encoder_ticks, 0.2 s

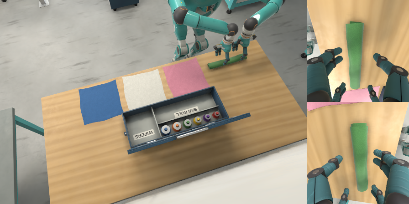R joints 137 49 -96 87 -76 78 65, 579 -61 73, 14 -1 -99, -99 0 -14, 75, tips 0 -47 145, 12 45 146, -12 46 147. L joints 125 50 -77 90 -87 89 67, 578 66 74, 16 0 -99, 99 -1 16, 75, tips 0 47 146, 12 -45 146, -12 -46 146. Torso joints 342. Base. Camera 1204 -707 1180, -38 10 -92, 29 96 -2
3606,2609,960,3043,1182,2937,2788,75,0,-47,145,12,45,146,-12,46,147,3469,2620,1169,3068,1053,3058,2806,75,0,47,146,12,-45,146,-12,-46,146,342,0,0,2048

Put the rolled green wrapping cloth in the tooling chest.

3588,2579,970,2962,1242,2988,2733,75,0,-46,145,12,46,146,-12,46,147,3464,2591,1174,2990,1110,3099,2755,75,0,46,145,12,-45,147,-12,-45,147,342,0,0,2048
